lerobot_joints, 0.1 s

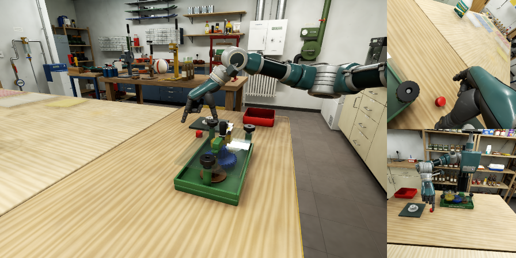R joints 58 58 -48 94 70 -67 7, 610 -271 65, 1 1 -100, 93 36 1, 68, tips 15 -10 124, 15 103 125, 6 43 74, -10 40 66, -22 39 60. Torso joints 655. Base. Camera 383 331 290, 35 -86 -37, -93 -38 -1
{"j1.pos": 58.1, "j2.pos": 58.4, "j3.pos": -48.0, "j4.pos": 94.0, "j5.pos": 70.1, "j6.pos": -67.4, "j7.pos": 6.8, "grip.pos": 70, "thumb_x.pos": 15.4, "thumb_y.pos": -9.7, "thumb_z.pos": 123.8, "index_x.pos": 15.2, "index_y.pos": 102.5, "index_z.pos": 124.8, "middle_x.pos": 5.9, "middle_y.pos": 43.3, "middle_z.pos": 74.0, "ring_x.pos": -9.8, "ring_y.pos": 40.2, "ring_z.pos": 66.1, "little_x.pos": -21.6, "little_y.pos": 39.4, "little_z.pos": 59.8, "t1.pos": 655.2, "forward.pos": 0.0, "left.pos": 0.0, "turn_left.pos": 0.0}

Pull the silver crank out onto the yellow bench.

{"j1.pos": 60.3, "j2.pos": 59.3, "j3.pos": -47.5, "j4.pos": 101.0, "j5.pos": 67.0, "j6.pos": -72.7, "j7.pos": 17.5, "grip.pos": 50, "thumb_x.pos": 15.4, "thumb_y.pos": 4.5, "thumb_z.pos": 124.2, "index_x.pos": 15.2, "index_y.pos": 89.5, "index_z.pos": 125.4, "middle_x.pos": 5.9, "middle_y.pos": 43.3, "middle_z.pos": 73.9, "ring_x.pos": -10.0, "ring_y.pos": 40.5, "ring_z.pos": 65.4, "little_x.pos": -21.4, "little_y.pos": 39.5, "little_z.pos": 59.8, "t1.pos": 655.2, "forward.pos": 0.0, "left.pos": 0.0, "turn_left.pos": 0.0}
